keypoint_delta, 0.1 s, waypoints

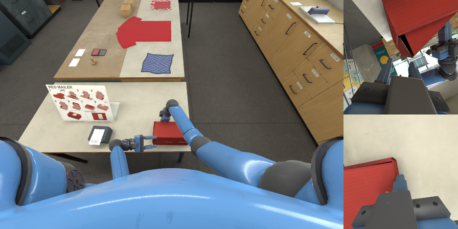R -72 845 434, -34 94 1, 2 0 100, 0. L -110 774 245, 91 35 22, 2 -55 83, 46. Base. Head 0 60. Camera 1719, 0 87 50, 100 0 0

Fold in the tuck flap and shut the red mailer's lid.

R500500501 L509505523499507500500501496 B500500500 E499500
